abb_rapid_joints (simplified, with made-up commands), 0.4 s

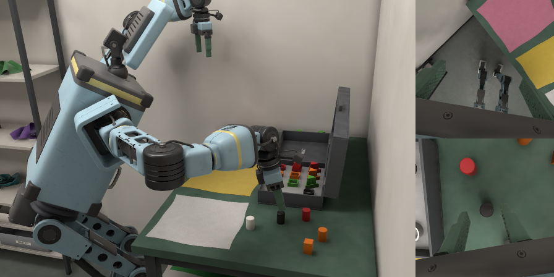R joints 142 83 -112 104 81 -77 46, 490 -517 72, 24 -10 -97, -40 -92 0, 47. L joints 170 26 -110 72 129 -106 43, 517 193 393, 1 0 -100, 0 -100 0, 110. Torso joints 341. Base. Camera -47 -1478 718, 30 88 -37, 94 -34 -5
T_ROB_R: MoveAbsJ [141.7,82.8,-111.9,104.4,81.4,-76.8,46.0], v10, fine, tool0;
T_ROB_R: g_MoveTo 46.5;
T_ROB_L: MoveAbsJ [169.7,26.5,-110.4,72.1,129.1,-106.1,43.5], v10, fine, tool0;
T_ROB_L: g_MoveTo 110.0;
Set_torso [340.8];
Set_base [0.0,0.0,0.0];

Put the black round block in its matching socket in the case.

T_ROB_R: MoveAbsJ [138.1,82.3,-114.0,103.5,79.8,-71.7,46.6], v80, fine, tool0;
T_ROB_L: MoveAbsJ [169.3,26.7,-110.5,72.7,129.0,-105.6,43.7], v10, fine, tool0;
Set_torso [344.6];
